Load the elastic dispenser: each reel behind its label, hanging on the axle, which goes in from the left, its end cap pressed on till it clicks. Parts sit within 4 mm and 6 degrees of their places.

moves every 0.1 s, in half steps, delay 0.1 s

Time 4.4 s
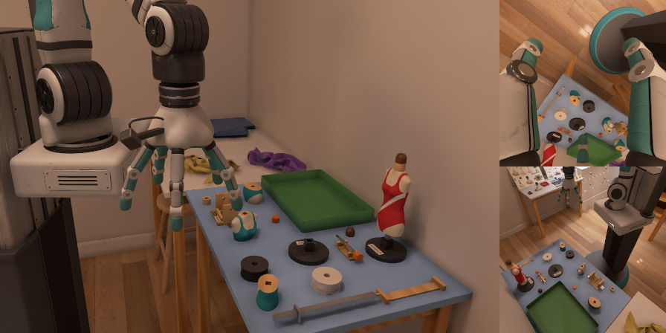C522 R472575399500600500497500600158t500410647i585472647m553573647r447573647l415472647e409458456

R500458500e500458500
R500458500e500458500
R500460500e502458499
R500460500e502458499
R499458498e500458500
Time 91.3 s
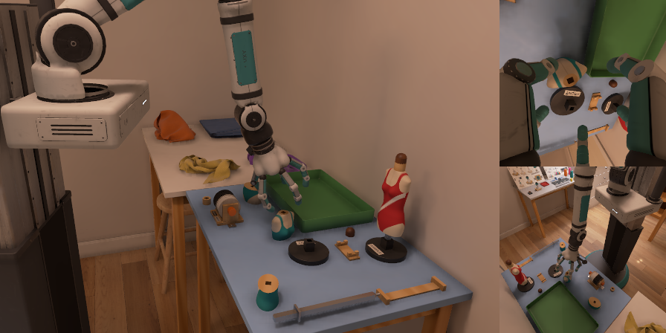C522 R525625508540591514584469456113t500436647i560480647m538552647r462552647l439480647e475470487

hold
R497498499
R496496500
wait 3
R498514496
R498530496
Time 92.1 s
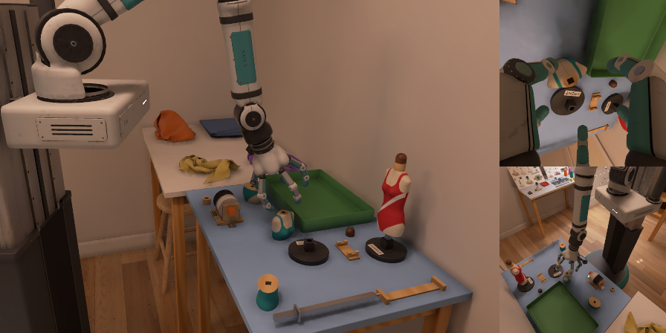C522 R525625508540591514584469456113t500436647i560480647m538552647r462552647l439480647e475469487

R499544498
R499550498500500500500
R498556496
R498556496
R497550497
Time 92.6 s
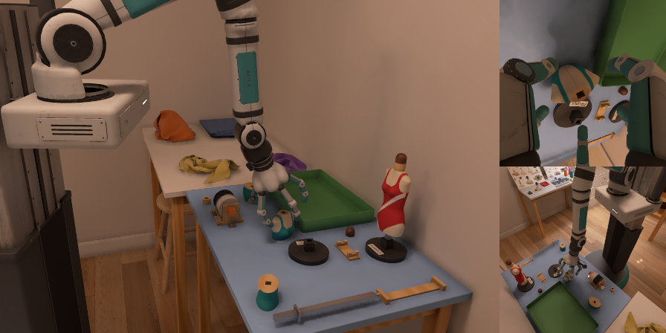C522 R525638508540591513584469456113t500436647i560480647m538552647r462552647l439480647e481480490

R497542499
R499534498
R499526498
R499512498
hold
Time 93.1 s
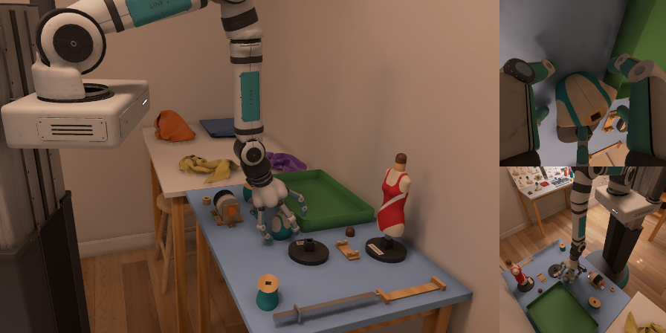C522 R525648508540591513584469456113t500436647i560480647m538552647r462552647l439480647e485490492

hold
Rt500502500i499500500m499499500r501499500l501500500
Rt500505500i495501500m497496500r503497500l504501500
Rt500508500i492502500m495494500r505494500l508502500
Rt500510500i490503500m494492500r506492500l510503500
Rt500510500i489504500m493491500r507491500l511504500
Rt500510500i489504500m493490500r507490500l511504500
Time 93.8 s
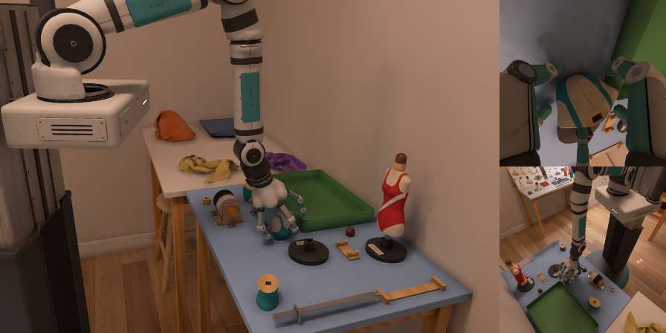C522 R525648508540591513584469456099t500444647i554482647m534546647r466547647l446482647e485491492

Rt500510500i489504500m493490500r507490500l511504500
Rt500511500i489504500m493490500r507490500l511504500
Rt500511500i488504500m493490500r507490500l512504500
Rt500511500i488504500m493490500r507490500l500500499
Rt500511499i500500499m499499499r507490499
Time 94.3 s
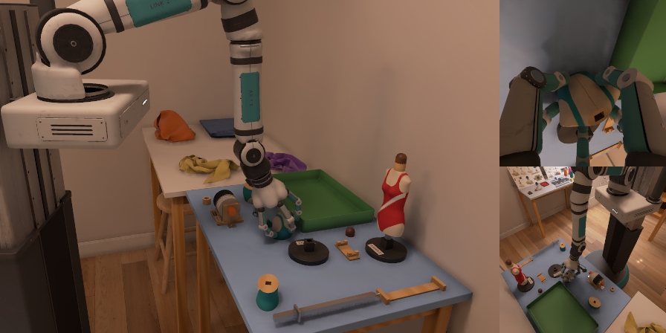C522 R525648508540591513584469456065t500460647i539487647m524533647r476533647l460487647e485491492

Rt500511500r507490500l498499499
Rt500501500r503495500
Rt500502499i495502499m498495499r501498499l502500500
Rt500506497i490504498m494489497r504493496l508502498
Rt500511496i485505496m491486496r507489494l513504497
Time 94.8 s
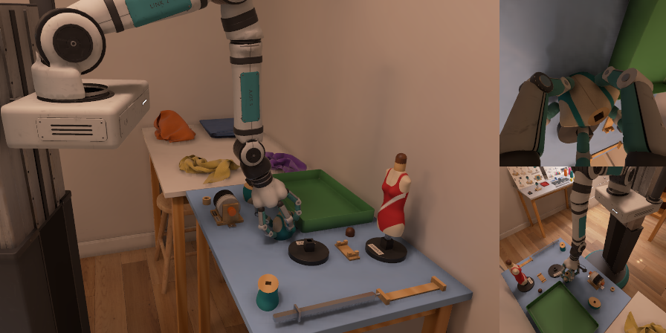C522 R525648508540591513584469456053t500467648i538487646m523533647r483525648l458486647e485491492

Rt500512495i485506495m491486495r508488493l514505496
hold
Rr507488494
Rm493486495
Rl513504496
R497496499
R495488498
R490478498
R472480497
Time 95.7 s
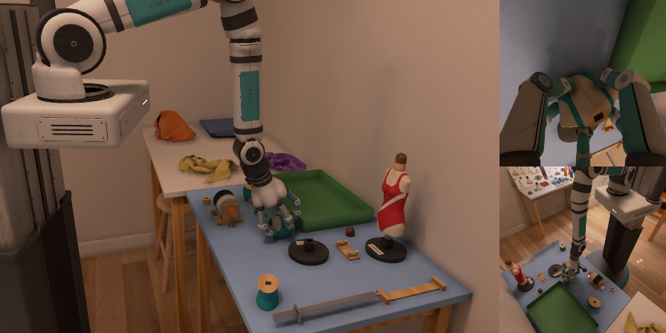C522 R524647508540591513584469456049t500469647i535488646m520531647r483524646l460487646e485490492

R453490497i487507495m494486495r506487494
R437496496
R429498495
R426500496
R426500496
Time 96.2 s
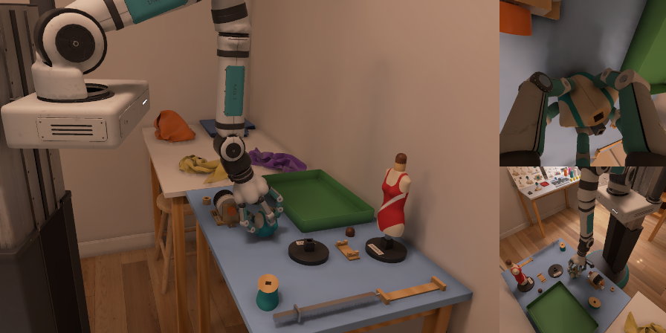C522 R510645507540591513584469456049t500469647i535488646m520531647r483524646l460487646e481487496

R437500496m495485495r505487494l513503496
R452502496
R472510497
R488516497t500508497i490506497m496489497r504490496l510503498
Rt500503499i497502499m499496499r501497499l503501499
